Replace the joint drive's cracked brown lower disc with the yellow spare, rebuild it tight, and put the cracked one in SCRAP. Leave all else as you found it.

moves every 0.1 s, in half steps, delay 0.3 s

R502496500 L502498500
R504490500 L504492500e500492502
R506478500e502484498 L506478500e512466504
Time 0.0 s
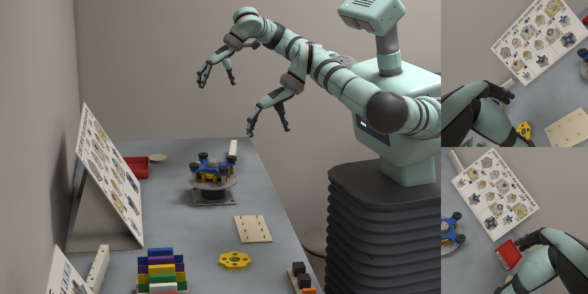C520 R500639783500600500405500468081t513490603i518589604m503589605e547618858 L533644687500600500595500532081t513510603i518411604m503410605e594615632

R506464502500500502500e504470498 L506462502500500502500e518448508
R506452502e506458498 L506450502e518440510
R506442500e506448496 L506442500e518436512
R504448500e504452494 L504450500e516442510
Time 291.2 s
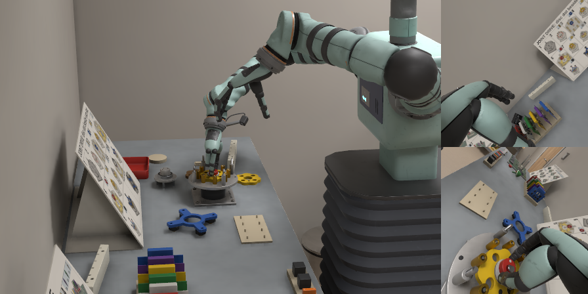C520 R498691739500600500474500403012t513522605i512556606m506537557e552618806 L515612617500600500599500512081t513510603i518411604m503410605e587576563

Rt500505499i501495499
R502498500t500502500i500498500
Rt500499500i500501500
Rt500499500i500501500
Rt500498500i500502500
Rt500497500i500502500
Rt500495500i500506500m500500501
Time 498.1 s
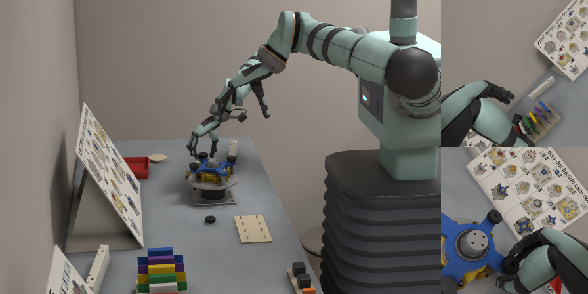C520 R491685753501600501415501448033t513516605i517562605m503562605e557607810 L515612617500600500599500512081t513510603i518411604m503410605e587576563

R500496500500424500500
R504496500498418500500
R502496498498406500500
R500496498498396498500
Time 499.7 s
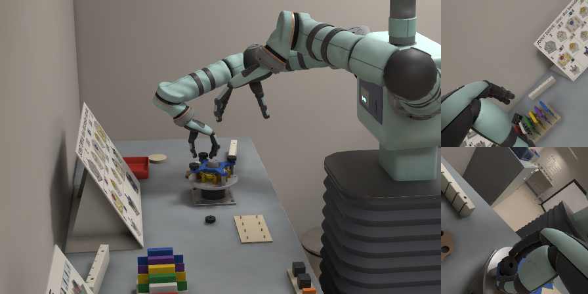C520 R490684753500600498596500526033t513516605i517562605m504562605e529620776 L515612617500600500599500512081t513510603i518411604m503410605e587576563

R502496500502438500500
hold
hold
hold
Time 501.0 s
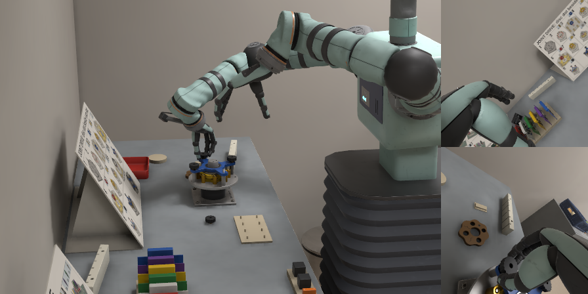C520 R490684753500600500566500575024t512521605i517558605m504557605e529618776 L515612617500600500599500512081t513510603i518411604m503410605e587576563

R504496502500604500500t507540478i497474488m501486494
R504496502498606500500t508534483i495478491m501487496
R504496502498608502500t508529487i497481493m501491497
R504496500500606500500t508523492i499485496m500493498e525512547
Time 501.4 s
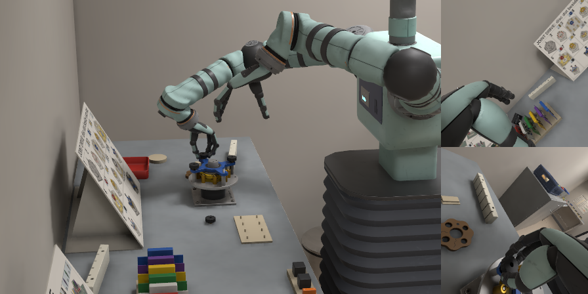C520 R490685753500600501595500530018t509525604i521555604m503556604e528616775 L514612617500600500599500512081t513510603i518411604m503410605e587576563

R502496500500606500500t505516495i501490497m500496498e537522561
R504496502498606500500t503512497i499492498m500498499
R504496502498606502500t501509498i499494499
R504496502500606502500t501507498i499495499m501499500
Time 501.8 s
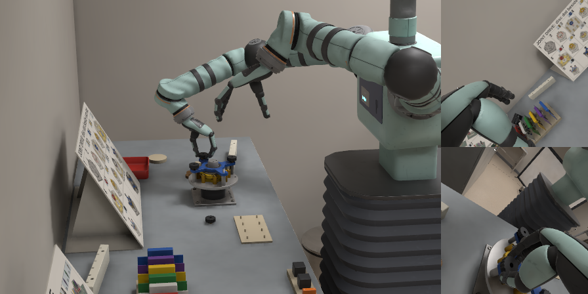C520 R490685753500600501587500451020t513524604i518557605m503555605e534618786 L515612617500600500599500512081t513510603i518411604m503410605e587576563

R504496502498606502500t501509498i499493498e560478569
R504498502498606502500t502513496i499490497m501497499
R502498502500606502500t502517495i499487496m500495498
R502498502500604502500t502520494i499485496m500494498
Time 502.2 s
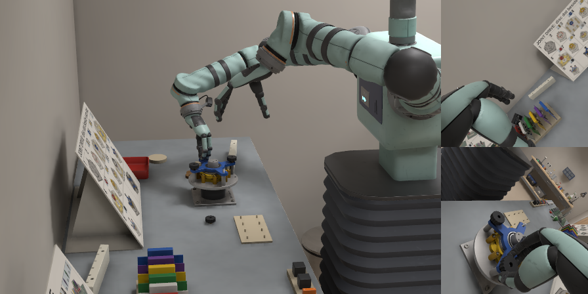C520 R490685753500600501523501403021t513523604i518558605m503556605e547616802 L515612617500600500599500512081t513510603i518411604m503410605e587576563

R502496500498588502500t502522492i499483495m500493498
R502496500498570502500t501523492
R504498500498562502500t501521493i500485495m501494498
R504498498498566500500t500518494i500487496m501495498e512512508
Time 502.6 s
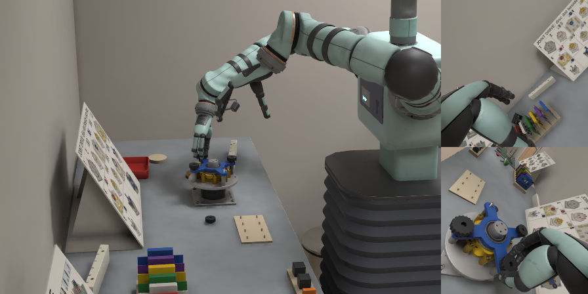C520 R490685753501600502447502415020t514524604i517558605m503555605e555607809 L515612617499600500599500512081t513510603i518411604m503410605e587576563

R504498498500574500500t500515496i499489497m501497499
R502498500500584500500t502511497i499492498m501497499
R502496500500594502500t503510497i499493498
R502498500502604502500t503510497m500497499
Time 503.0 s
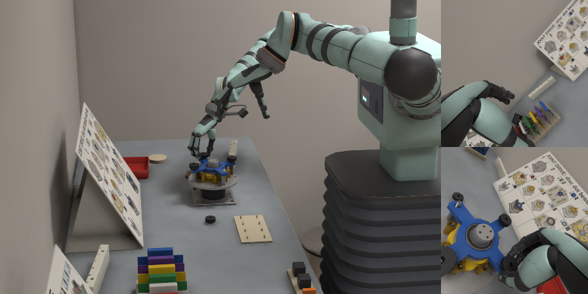C520 R490685753501600500412501452020t512524604i518557605m503556605e557607810 L514612617500600500599500512081t513510603i518411604m503410605e587576563

R500498500502608500500i499492498
R500496500502600500500t504515496i498490497m500496498
R502496500502562502500t506520494i498487496m500494498
Rt508521493i499487496
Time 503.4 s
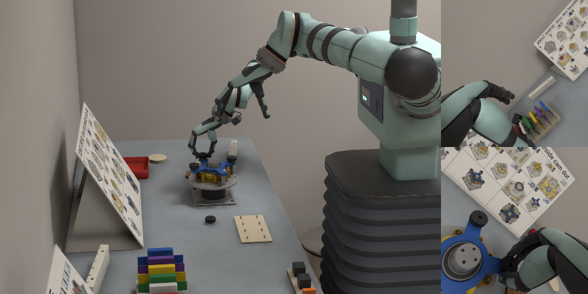C520 R490685753500600499405501533021t510523604i518557605m504556605e551616805 L515612617500600500599500512081t513510603i518411604m503410605e587576563

Rt510521493
R502496500502502498500m500496499
Rt511519495i499488497m500497499
Rt511517495i499490497
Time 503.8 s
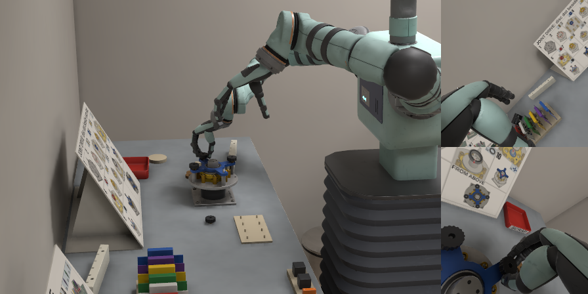C520 R490685753499600499418499557019t508523604i518556605m503554604e548620801 L515612617500600500599500512081t513510603i518411604m503410605e587576563

Rt508512497i499493498m500498499
Rt503504499i500497499m500499500
Rt500499500i500501500m500501500
Rt500499500i500501500
Rt501499500i500502500m500502500
Rt501498500i500502500m500503500
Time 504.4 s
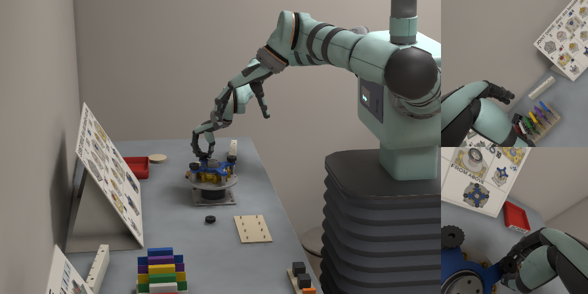C520 R490684753500600500418500557021t507522604i519557605m503555605e547620801 L515612617500600500599500512081t513510603i518411604m503410605e587576563

Rt502494500i500506500m500506500
Rt503492500i499506500m500507500
Rt504495500m500506500
hold
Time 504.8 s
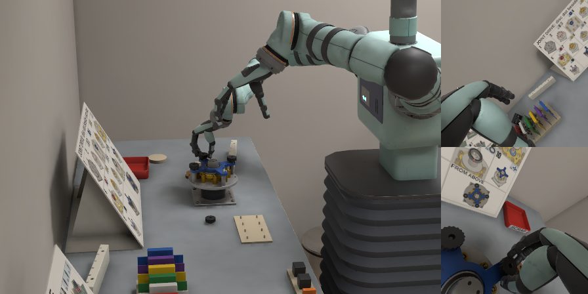C520 R490684753500600500418500557028t508519604i519560605m503558605e547620801 L515612617500600500599500512081t513510603i518411604m503410605e587576563

hold
hold
R502494500t501500500
R502482500
R504470496500496500500
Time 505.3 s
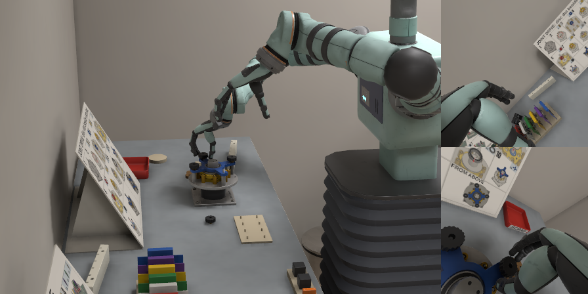C520 R490684753500600500418500557038t512514604i518564605m503564605e547620801 L515612617500600500599500512081t513510603i518411604m503410605e587576563

R505468478500482500500
R507472454500466500500
R512482426500446500500
R516492406500430500500
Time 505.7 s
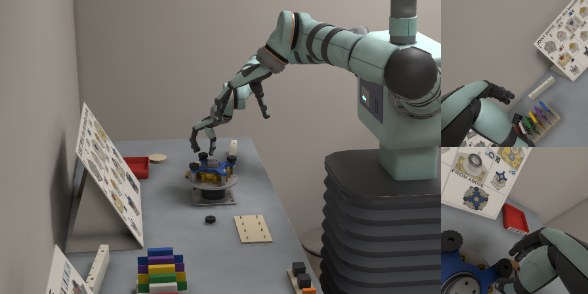C520 R490680751500600500415500552038t513514604i518564605m503564605e547617801 L515612617500600500599500512081t513510603i518411604m503410605e587576563

R516498398500424500500
R515502396498422500500
R514516400498424500500
R514534406498428500500
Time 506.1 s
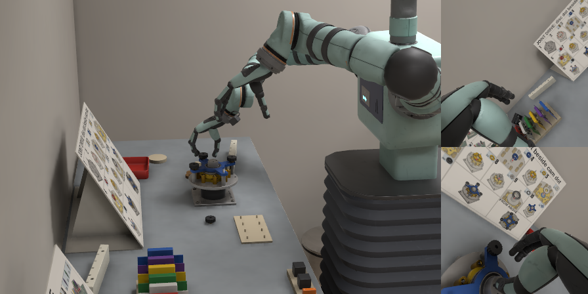C520 R493678732500600501400500507038t513514604i518564605m503564605e544619798 L515612617500600500599500512081t513510603i518411604m503410605e587576563

R514552416498436500500e477530461
R512562424498444500500
R510560436498452500500
R509548450498460500500
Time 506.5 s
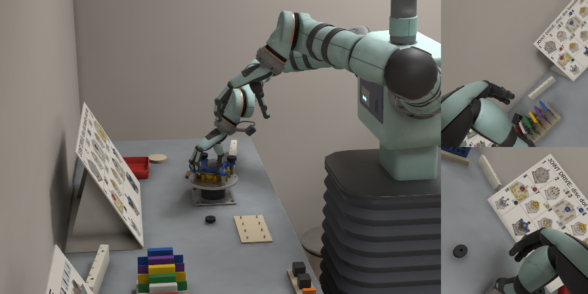C520 R495687709500600501413501450038t513514604i518564605m503564605e539625790 L515612617500600500599500512081t513510603i518411604m503410605e587576563

R507534466498472500500
R505520478498482500500
R504508490
hold
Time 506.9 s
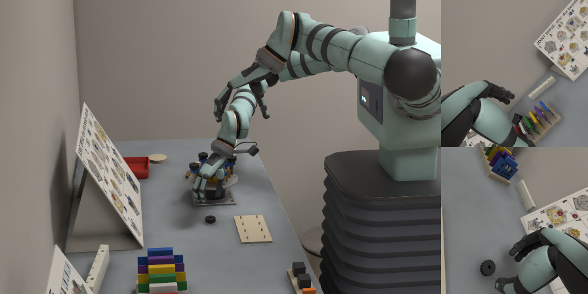C520 R496697699500600501429501430038t513514604i518564605m503564605e536631783 L515612617500600500599500512081t513510603i518411604m503410605e587576563

hold
hold
R500506502
R500518502
R500528502
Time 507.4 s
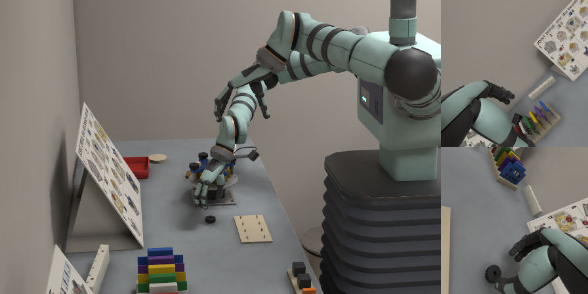C520 R497698698500600500431500427038t513514604i518564605m503564605e536631781 L515612617500600500599500512081t513510603i518411604m503410605e587576563

R502534502
R502530502
R502522500
R502518500
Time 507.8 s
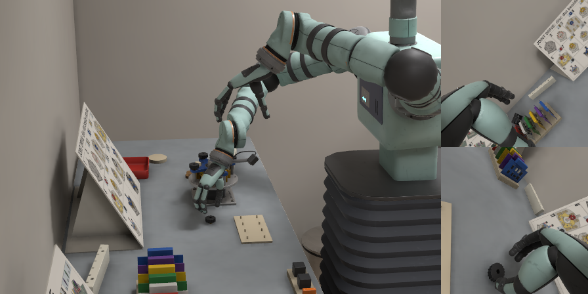C520 R496703698500600500431500428038t513514604i518564605m503564605e537635780 L515612617500600500599500512081t513510603i518411604m503410605e587576563

R502512502
R502506502
hold
hold
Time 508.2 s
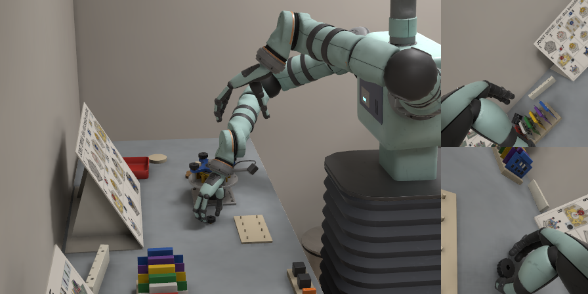C520 R496709698500600500431500428038t513514604i518564605m503564605e538638779 L515612617500600500599500512081t513510603i518411604m503410605e587576563

hold
Rt500505500i500495500m500496500
hold
Ri500495500m500496500
Rt500503500i500495500m500496500
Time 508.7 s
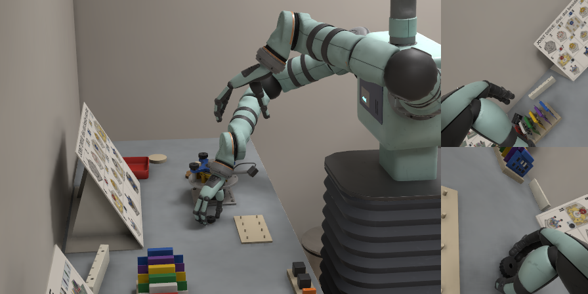C520 R496710698500600500431500428033t513516604i518562605m503562605e538638779 L515612617500600500599500512081t513510603i518411604m503410605e587576563

Rt500503500i500495500m500496500
Rt500503500i500495500m500496500
Rt500499500i501500500m500496500
Ri500501500m500496500
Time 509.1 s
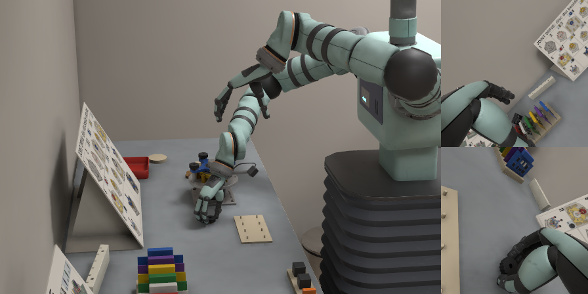C520 R496710698500600500431500428026t513519604i518557605m503558605e538638779 L515612617500600500599500512081t513510603i518411604m503410605e587576563

Rm500496500
Rt500504500i500497500m500501500
Rt501509499i500494499m500500499
Rt500507499i500496499m500501500
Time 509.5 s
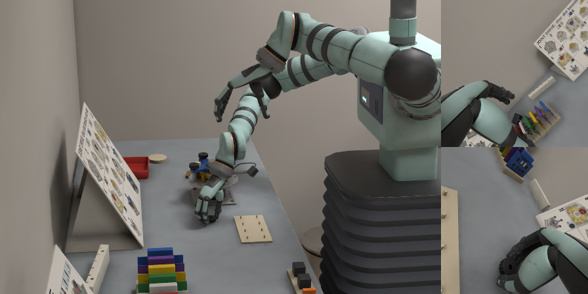C520 R496710698500600500431500428025t513518604i518557605m503554605e538638779 L515612617500600500599500512081t513510603i518411604m503410605e587576563

Ri500496499m500498500
R502494500t500507499i499495499
R502488500i499494499m501496499
R500476502t501508499
R500460502t501508498i500494498
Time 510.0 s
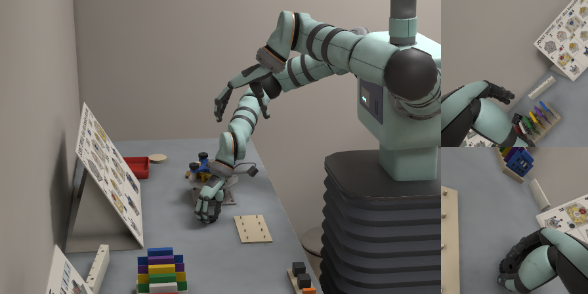C520 R496709698500600500431500428023t512520604i518555605m503555605e538638779 L515612617500600500599500512081t513510603i518411604m503410605e587576563

R502456500t501509498
R502462500
R502474502
R502486502
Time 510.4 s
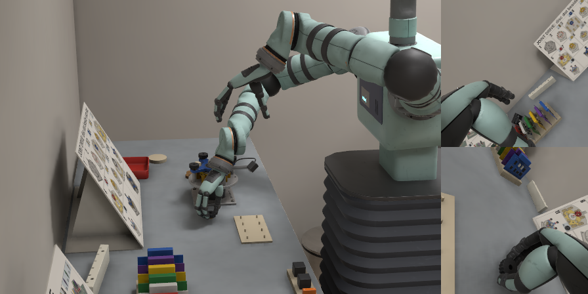C520 R496704698500600500431500428022t512520605i518554605m504555605e537634781 L515612617500600500599500512081t513510603i518411604m503410605e587576563

Rt501510498
hold
hold
R504492506500484500500i499494499
